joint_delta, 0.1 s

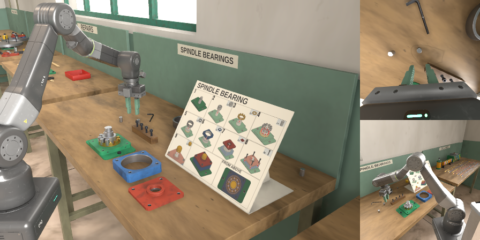R joints -64 48 65 0 67 -2, 381 509 77, 0 0 -100, 92 -40 0, 30. Torso joints 465. Base. Camera 587 -873 576, 0 93 -37, 100 -1 -2

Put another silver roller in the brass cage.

R498539443498515515500
